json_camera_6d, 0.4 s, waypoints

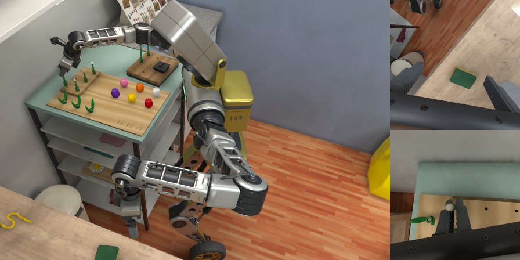R -597 -257 1479, -55 52 65, 10 -73 67, 7. L -170 236 921, -5 67 74, 11 74 -67, 110. Base. Camera 1056, 5 -67 -74
{"right": {"position": [-0.597, -0.257, 1.479], "rotation": [-0.827, -0.437, -0.355, 0.098, -0.732, 0.674], "gripper": 0.007}, "left": {"position": [-0.170, 0.236, 0.921], "rotation": [0.993, -0.049, 0.111, 0.111, 0.737, -0.667], "gripper": 0.110}, "base": [0.000, 0.000, 0.000]}

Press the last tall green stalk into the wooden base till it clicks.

{"right": {"position": [-0.514, -0.347, 1.442], "rotation": [-0.826, -0.441, -0.351, 0.106, -0.732, 0.673], "gripper": 0.000}, "left": {"position": [-0.170, 0.236, 0.921], "rotation": [0.993, -0.049, 0.111, 0.111, 0.737, -0.667], "gripper": 0.110}, "base": [0.000, 0.000, 0.000]}
